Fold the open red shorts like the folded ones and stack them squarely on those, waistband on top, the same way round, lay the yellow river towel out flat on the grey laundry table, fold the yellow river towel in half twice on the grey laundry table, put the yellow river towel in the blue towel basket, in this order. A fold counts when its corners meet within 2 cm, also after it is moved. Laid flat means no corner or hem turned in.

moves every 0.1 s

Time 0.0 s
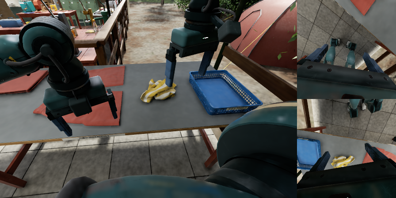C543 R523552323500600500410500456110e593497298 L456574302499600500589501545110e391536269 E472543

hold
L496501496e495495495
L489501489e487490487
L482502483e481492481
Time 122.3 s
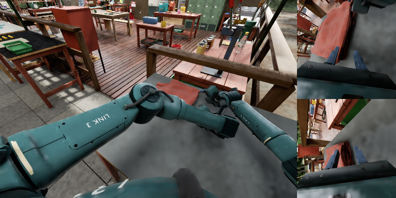C542 R580619392494555583559569458046e591583271 L553620354487558580558570459046e492557307 E515542

R499506500500500501500 L499506501
R499506500500500501500 L498506501e498507500
R499506501 L498505501500500501500
R499506501 L498505501
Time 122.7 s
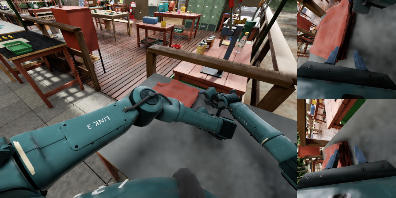C542 R580622392493555583558570459046e590583272 L552623355486558580558570459046e492559306 E515542

L499504501
R499502500
hold
hold
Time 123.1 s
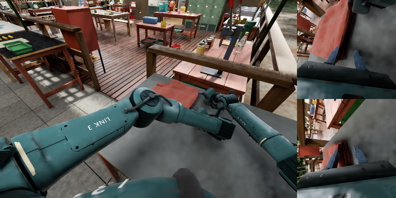C542 R580623393493555584558570459046e589584272 L552624355486558580558571459046e492560306 E515542

hold
R499499501501501501500 L499499501
R497498502 L497498502
R495498503 L495498503
R495497503 L495498503
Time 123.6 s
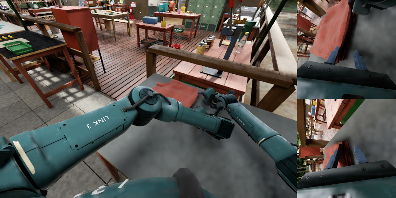C542 R579622393494554584557571459046e588584272 L551623356486558580557571459046e491559307 E515542

R496498503 L496498503501500501500
R496498503 L496498503
R496498503500500501500 L495498503
R495498503 L495498503
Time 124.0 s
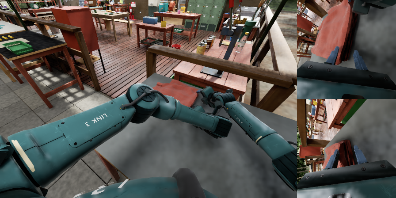C542 R577621395493554584557571459046e587583274 L549622357486557581557572459046e489558309 E515542

R495498503 L495498503
R495499503501500500500 L496498503
R496499503 L495498504
R496499503 L495499503
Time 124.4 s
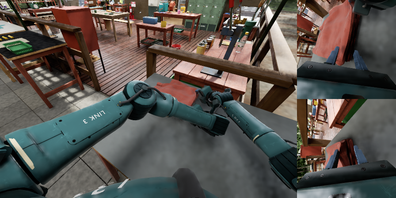C542 R575621396493553584556572459046e585583275 L547622359486557581557572459046e487557311 E515542

R495498504500500501500 L495499503
R495498504 L496498503
R495498503 L496498504
R495499503 L495499503
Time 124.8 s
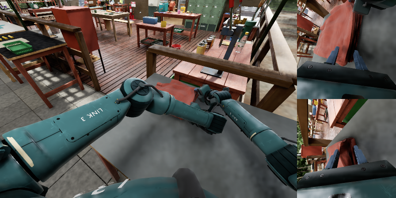C542 R573620397493553584556572460046e584583276 L545621360486557581557572459046e486556312 E515542

R495500503 L495500503
R496499503 L495499504
R495499503 L496499504
R495499503 L495499503
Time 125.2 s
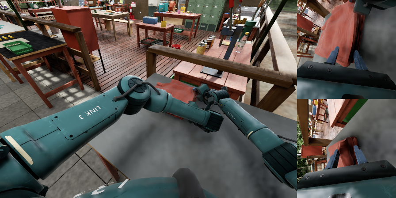C542 R571620399493553584556572459046e582582278 L543621362486557581557572459046e484555314 E515542

R496498503 L495498503
R497497503 L496496503501500500500
R497496503 L497496502
R497495502 L497496502
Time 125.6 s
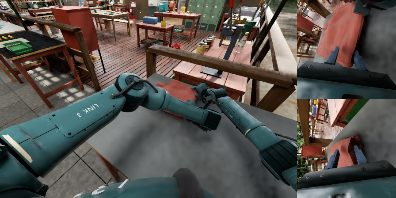C542 R569619400493553584556572459046e580581279 L541619362486557581557572460046e482554315 E515542

R498495502 L497495502
R498496501 L498496501
hold
hold
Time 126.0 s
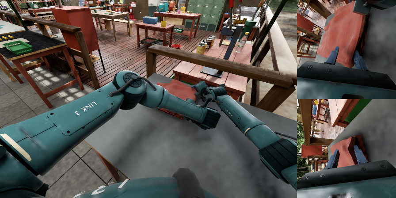C542 R568617400493553584556572459046e580581279 L540618363486557581557572460046e481553316 E515542

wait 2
L500500500
R499501501 L499501501
R498502502 L498502502
R496503503 L497503503
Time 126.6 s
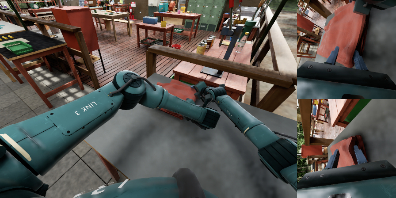C542 R568617401493553585556572459046e580581280 L540618363486557581557572460046e481553316 E515542

R496504502500500499500 L497503503500500501500
R496504502 L496503502
R496503503 L497504502
R497502503 L497503502
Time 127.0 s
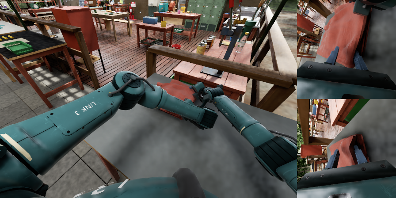C542 R567619402493553584556572459046e577580281 L539620364485557581556572460046e480554316 E515542

R497502502 L497502502
hold
hold
hold
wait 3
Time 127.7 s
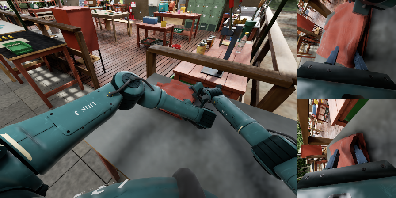C542 R566619402493553585556572459046e576580282 L538620365485557581556572460046e480554317 E515542

R500501500500500500460 L500501500499500500460
R501501499500500500460 L501502500499500500460
R501502499500499500460 L501502500500500500460
R501502499500499500464 L501502499500501500465
